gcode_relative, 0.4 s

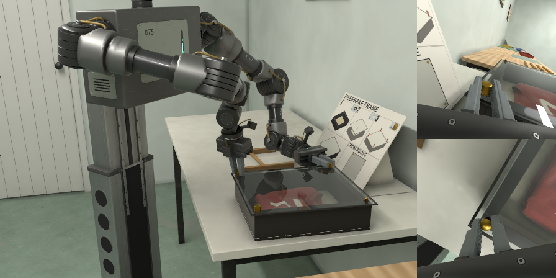R 286 148 101, -1 22 -98, 100 -3 -1, 17. L 502 373 100, 89 -45 1, -45 -89 0, 17. Base. Camera 1066 -993 639, -59 75 -29, 79 61 -4

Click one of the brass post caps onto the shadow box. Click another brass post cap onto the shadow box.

T1 G91 G1 X0.0 Y0.0 Z0.0 A0.0 B0.0 C0.0 S7.2
T2 G91 G1 X0.2 Y-0.1 Z-4.2 A0.0 B0.0 C0.0 S6.8
